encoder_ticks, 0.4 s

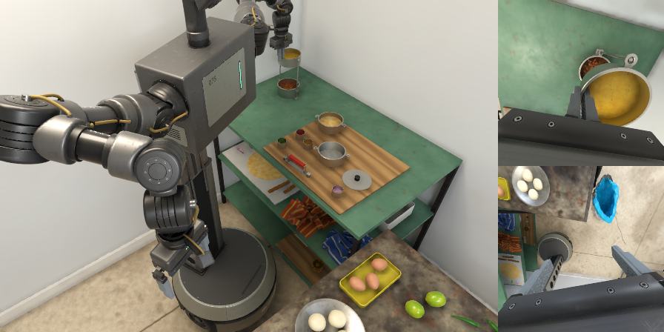R joints -10 124 9 117 -71 27 128, 373 -515 465, 0 0 -100, 0 -100 0, 110. L joints 74 129 -117 79 -52 17 20, -82 773 229, 1 1 -100, 39 92 1, 5. Torso joints 925. Base. Camera 722 -780 1163, -40 60 -70, 85 52 -4
1929,3453,2154,3382,1241,2361,3503,110,2888,3519,722,2949,1456,2239,2278,5,925,0,0,2048

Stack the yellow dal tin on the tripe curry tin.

1929,3453,2154,3381,1241,2361,3502,110,2986,3486,598,2898,1507,2214,2272,0,925,0,0,2048
